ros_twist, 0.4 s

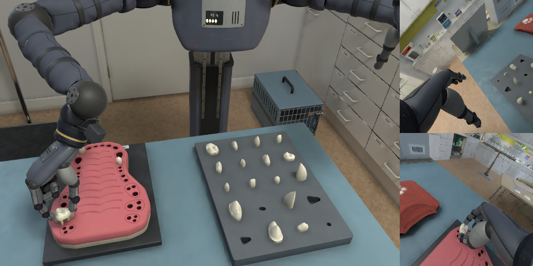R 654 -378 115, 23 11 -97, 44 -90 0, 14, tips 15 26 124, 15 66 126, 6 44 68, -10 41 60, -21 40 55. L 546 274 325, 0 0 -100, -100 0 0, 96, tips 15 12 123, 21 -106 124, 4 -106 125, -13 -107 122, -28 -104 102. Base. Camera 1133 -159 682, -77 8 -63, 8 100 2

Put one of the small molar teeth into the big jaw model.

right_twist: {linear: {x: 0.000, y: 0.002, z: -0.023}, angular: {x: 0.00, y: 0.00, z: 0.00}}
right_gripper: {position: 0.000}
right_thumb: {thumb_x: 0.000, thumb_y: 0.000, thumb_z: 0.000}
right_index: {index_x: 0.000, index_y: 0.000, index_z: 0.000}
right_middle: {middle_x: 0.000, middle_y: 0.000, middle_z: 0.000}
right_ring: {ring_x: 0.000, ring_y: 0.000, ring_z: 0.000}
right_little: {little_x: 0.000, little_y: 0.000, little_z: 0.000}
left_twist: {linear: {x: 0.000, y: 0.000, z: 0.000}, angular: {x: 0.00, y: 0.00, z: 0.00}}
left_gripper: {position: 0.096}
left_thumb: {thumb_x: 0.000, thumb_y: 0.000, thumb_z: 0.000}
left_index: {index_x: 0.000, index_y: 0.000, index_z: 0.000}
left_middle: {middle_x: 0.000, middle_y: 0.000, middle_z: 0.000}
left_ring: {ring_x: 0.000, ring_y: 0.000, ring_z: 0.000}
left_little: {little_x: 0.000, little_y: 0.000, little_z: 0.000}
cmd_vel: {linear: {x: 0.000, y: 0.000}, angular: {z: 0.000}}
